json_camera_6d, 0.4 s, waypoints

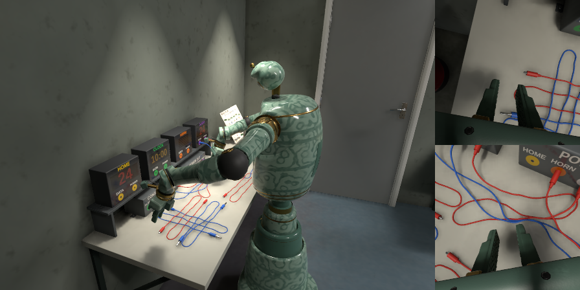R -39 119 1501, -38 90 22, -26 -33 91, 26. L -244 290 1013, -33 82 47, 39 -33 86, 25. Base. Camera 753, -2 -94 -34
{"right": {"position": [-0.039, 0.119, 1.501], "rotation": [-0.886, -0.289, -0.362, -0.263, -0.329, 0.907], "gripper": 0.026}, "left": {"position": [-0.244, 0.290, 1.013], "rotation": [-0.857, -0.470, 0.211, 0.393, -0.330, 0.858], "gripper": 0.025}, "base": [0.000, 0.000, 0.000]}

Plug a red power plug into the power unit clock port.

{"right": {"position": [0.029, 0.151, 1.454], "rotation": [-0.691, -0.146, -0.708, -0.670, -0.241, 0.703], "gripper": 0.026}, "left": {"position": [-0.244, 0.290, 1.013], "rotation": [-0.857, -0.470, 0.211, 0.393, -0.330, 0.858], "gripper": 0.025}, "base": [0.000, 0.000, 0.000]}
